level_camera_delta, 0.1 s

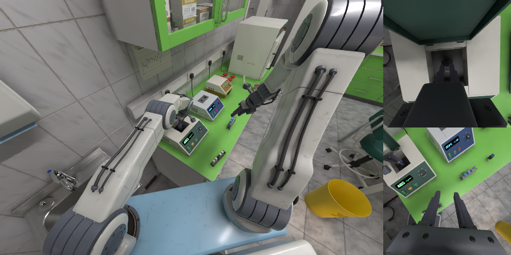R 251 498 522, -18 90 39, 96 8 26, 34. L -82 681 606, -21 97 15, 57 0 82, 12. Camera 1634, 0 76 65, 100 0 0

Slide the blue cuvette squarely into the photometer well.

R500500500 L500507500500500500497
